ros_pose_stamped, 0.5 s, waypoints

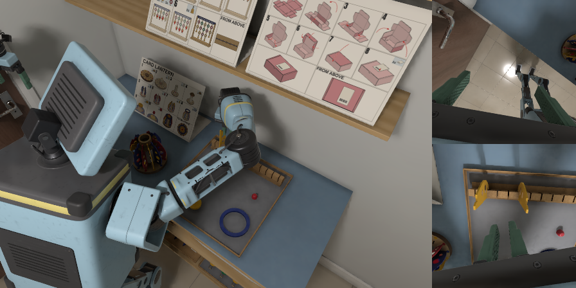R 577 -362 196, 0 1 -100, -7 -100 -1, 18. L 377 414 463, 0 1 -100, 0 -100 -1, 110. Base. Camera -287 -538 1157, 63 17 -76, 26 -97 0
right_pose: {position: {x: 0.5770, y: -0.3617, z: 0.1963}, orientation: {x: -0.999, y: 0.036, z: -0.001, w: 0.007}}
right_gripper: {position: 0.0176}
left_pose: {position: {x: 0.3767, y: 0.4140, z: 0.4631}, orientation: {x: -1.000, y: -0.001, z: 0.001, w: 0.005}}
left_gripper: {position: 0.1100}
base: {forward: 0.0000, left: 0.0000, turn_left: 0.000}

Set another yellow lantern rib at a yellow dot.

right_pose: {position: {x: 0.5925, y: -0.4109, z: 0.1793}, orientation: {x: -0.983, y: 0.182, z: 0.000, w: 0.001}}
left_pose: {position: {x: 0.3768, y: 0.4141, z: 0.4628}, orientation: {x: -1.000, y: -0.001, z: 0.001, w: 0.005}}
base: {forward: -0.0001, left: 0.0000, turn_left: 0.000}
